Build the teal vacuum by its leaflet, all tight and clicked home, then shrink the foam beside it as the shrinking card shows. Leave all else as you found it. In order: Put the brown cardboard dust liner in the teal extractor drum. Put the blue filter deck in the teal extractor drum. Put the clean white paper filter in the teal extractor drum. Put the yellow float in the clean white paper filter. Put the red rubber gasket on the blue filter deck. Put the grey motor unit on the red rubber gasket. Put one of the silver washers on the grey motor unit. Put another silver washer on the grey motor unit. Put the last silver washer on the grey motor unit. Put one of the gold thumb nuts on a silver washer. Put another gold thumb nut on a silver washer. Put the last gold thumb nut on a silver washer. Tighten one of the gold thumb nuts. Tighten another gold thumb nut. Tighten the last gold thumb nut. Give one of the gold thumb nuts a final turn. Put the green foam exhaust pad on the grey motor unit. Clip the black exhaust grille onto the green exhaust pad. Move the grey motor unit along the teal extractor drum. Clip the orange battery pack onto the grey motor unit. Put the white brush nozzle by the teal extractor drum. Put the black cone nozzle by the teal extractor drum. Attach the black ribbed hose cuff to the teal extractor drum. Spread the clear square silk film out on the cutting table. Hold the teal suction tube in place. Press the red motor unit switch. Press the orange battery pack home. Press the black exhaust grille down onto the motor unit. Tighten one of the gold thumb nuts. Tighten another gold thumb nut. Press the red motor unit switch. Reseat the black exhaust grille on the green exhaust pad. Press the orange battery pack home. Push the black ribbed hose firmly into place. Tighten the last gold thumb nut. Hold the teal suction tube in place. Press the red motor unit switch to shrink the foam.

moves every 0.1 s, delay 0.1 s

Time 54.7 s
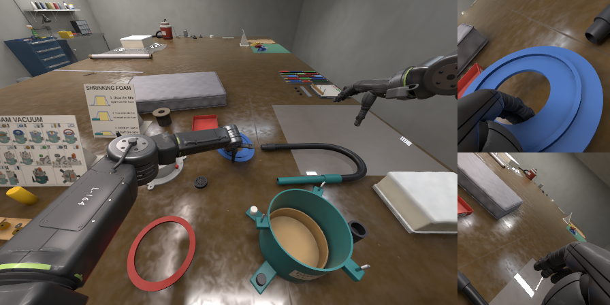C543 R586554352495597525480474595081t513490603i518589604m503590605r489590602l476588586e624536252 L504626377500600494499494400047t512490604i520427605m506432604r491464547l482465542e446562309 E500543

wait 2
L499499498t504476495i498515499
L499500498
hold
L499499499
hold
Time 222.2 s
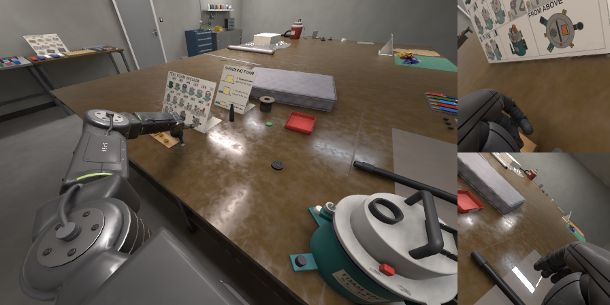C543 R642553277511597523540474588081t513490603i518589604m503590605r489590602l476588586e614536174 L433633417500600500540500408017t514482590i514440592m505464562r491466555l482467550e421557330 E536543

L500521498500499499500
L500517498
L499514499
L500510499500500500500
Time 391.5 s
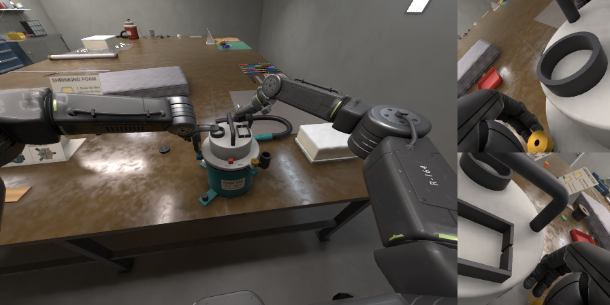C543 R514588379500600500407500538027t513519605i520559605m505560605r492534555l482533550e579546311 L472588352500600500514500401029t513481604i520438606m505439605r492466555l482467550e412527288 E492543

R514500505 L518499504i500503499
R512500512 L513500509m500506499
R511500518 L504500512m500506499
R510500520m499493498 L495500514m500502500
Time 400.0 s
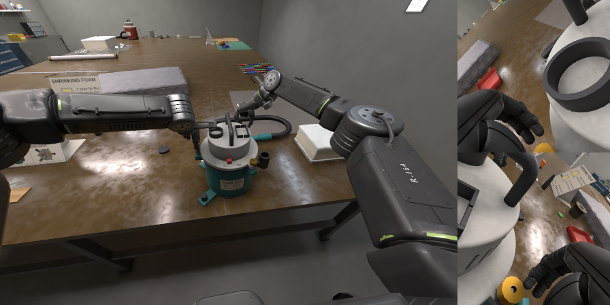C543 R515589388500600500407500537027t512519604i520558605m505558605r492534555l482533550e569547314 L469589356500600500514500401033t517486605i520441605m505440605r492466555l482467550e411528289 E492543

R489500480i500501500e514494495 L495500485t495494499
R493499478 L506499485t500498500
R498499478t507505500 L514498489t502500500
R503498481t507507500 L518499494
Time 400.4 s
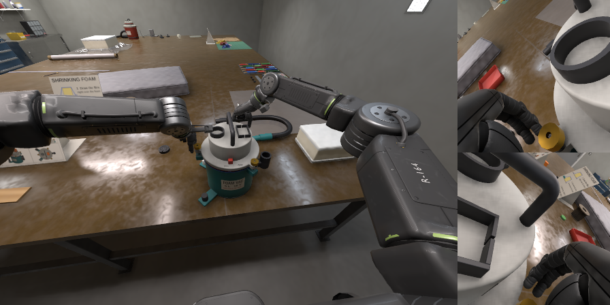C543 R512589381500600500407500537033t509514605i520559605m505559605r492534555l482533550e574545312 L468588351500600500514500401027t511480604i520440605m505440605r492466555l482467550e408528286 E492543

R510499488 L521500499
R515499496t500501500 L523500502i500506499
R516499505 L520499505i500507499
R513499512 L515499509i500505500m501504500e516500508
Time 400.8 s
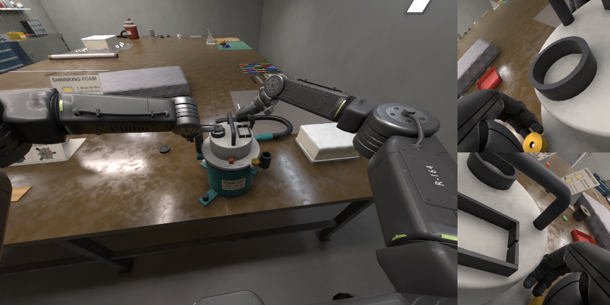C543 R516588378500600500407500537027t514520604i520559605m505561606r492534555l482533550e581545310 L475589352500600500514500401030t512480604i520440605m505436606r492466555l482467550e414528289 E492543

R511499517t499499500 L504499512i500501500m501506499
R509500519m499493498 L495500514i500499501m500502500
R504500519m499492498 L487500509i500498500
R498500516i498493499 L483500503
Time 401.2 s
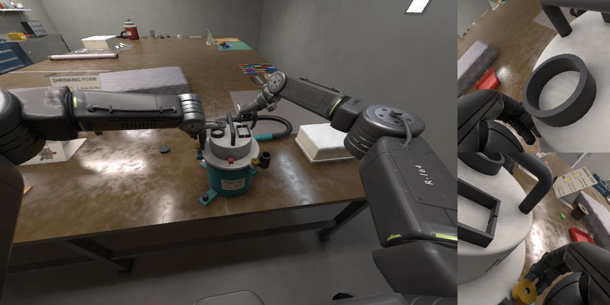C543 R519588385500600500407500537031t513519604i521565606m505560605r492534555l482533550e577546312 L476589356500600500514500401027t512480604i520441605m505441605r492466555l482467550e417528292 E492543

R490499509i498492499m501500500 L479499498
R484499501i500498500 L477499495
R483499491m500502500 L478500491t493497500
R485500484 L483500487t492494500
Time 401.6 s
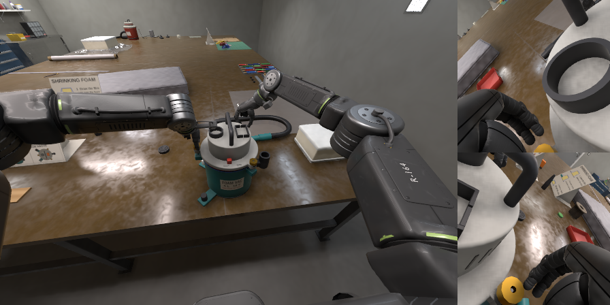C543 R515588388500600500407500537027t513519604i520558605m506559605r492534555l482533550e569547314 L469588356500600500514500401033t517486605i520441605m505441605r492466555l482467550e411529289 E492543

R489500480i500501500 L494500485t495493499
R493499478e515493494 L505499484t500498500
R498499478t506505500e516494494 L514499489t502500500e508496503
R503499480t507507500 L518499494
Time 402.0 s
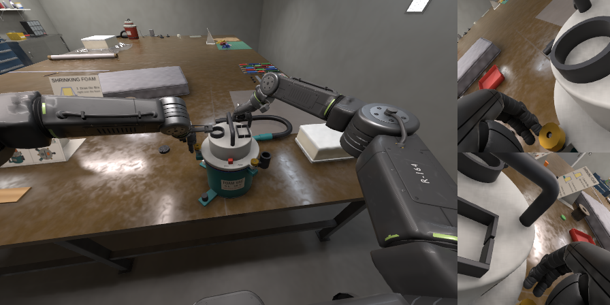C543 R512589382500600501407500537033t509514605i520559605m505560605r492534555l482533550e574546312 L468589351500600500514500401027t511480604i520440605m505441605r492466555l482467550e408528287 E492543

R510499488 L522499499t501501500
R515499496t500501500 L523500502i501506500
R516499505 L521500506i500508500
R513499512 L515499510
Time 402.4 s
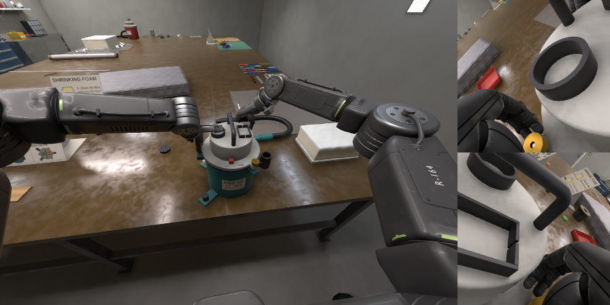C543 R516589378500600500407500537028t514520605i520559605m505561605r492534555l482533550e581545310 L475589352500600500514500401030t512481604i520440606m505436606r492466555l482467550e414527289 E492543

R511499517m500497500 L505499512i500501500m501505499
R509500520m500493499 L495499513i500498499
R504500519m500492499 L487500508i500498500
R498500516i499494499 L482500503m500499500
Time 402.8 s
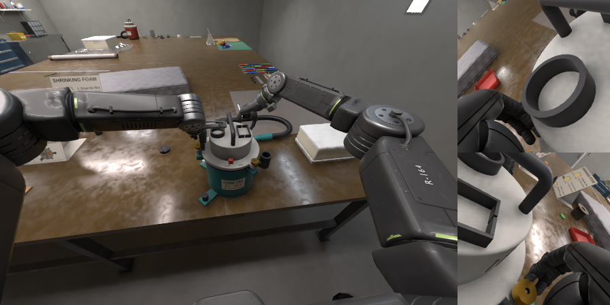C543 R519588385500600500407500537030t513520605i521565606m505560605r492534555l482533550e577546312 L476589356500600500514500401027t512481604i520441605m506441605r492466555l482467550e417529292 E492543

R490499509i499493499m500499500 L479499498e485499492
R484499501i500498500m500501500 L477499495
R483499491m500502500 L478500491t493496500
R485500484i500501500 L483500488t492493499
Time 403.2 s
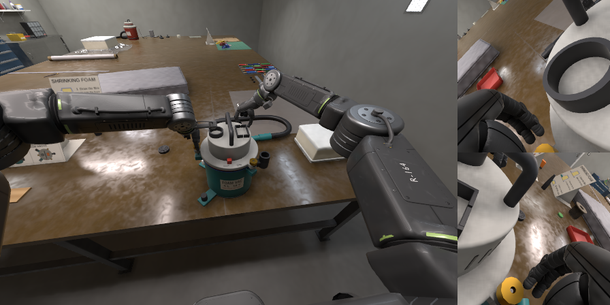C543 R515588388500600500407500537026t513520605i520558605m505558605r492534555l482533550e569547314 L469588356500600500514500401033t517486605i520441606m506440605r492466555l482467550e411528289 E492543

R489500480 L491500490t495493499
R493499477 L498499493t500499500
R498499477t507505500e516494494 Lt502501500
R502498480t507507499
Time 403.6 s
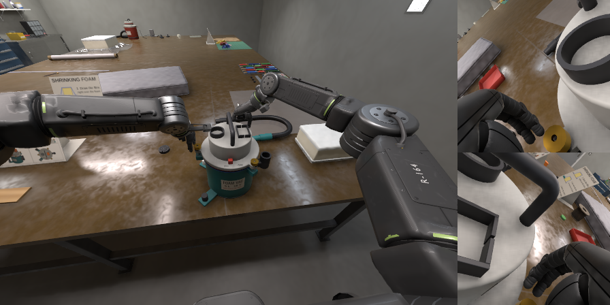C543 R512589381500600500407500537033t509514605i520559605m505560605r492534555l482533550e574546312 L466589353500600500514500401027t511480604i520441606m506440605r492466555l482467550e408528286 E492543

R503499487
Rt500501500
Rt499499500
hold
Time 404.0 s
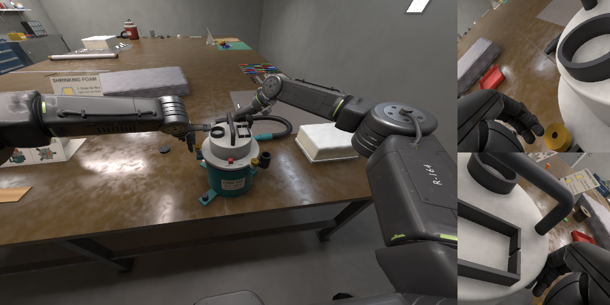C543 R513589378500600501407500537027t514520604i520559605m505560605r492534555l482533550e579544311 L466589353500600500514500401028t512481604i520441606m506440605r492466555l482467550e408528287 E492543

Rt499499500
R500499498
hold
L500499498
L503499494
L508499490
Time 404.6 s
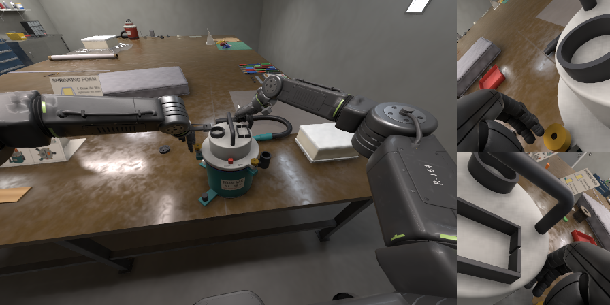C543 R513589378500600500407500537028t513519604i520559605m505560605r492534555l482533550e579544311 L466589353500600500514500401028t512481604i520441606m506440605r492466555l482467550e408528287 E492543

L514499491
R502499498 L518499496
R507499499 L522500499
R513499501 L524500501i501506499
